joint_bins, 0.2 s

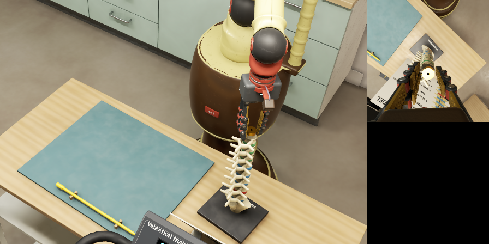R joints -31 10 20 79 0 71 166, 545 304 379, -1 -1 -100, -70 72 0, 34. Torso joints 193. Base. Camera 1500 678 1417, -60 -37 -72, -57 82 5

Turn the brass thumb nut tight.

128 128 128 128 128 128 128 72 128 128 128 128
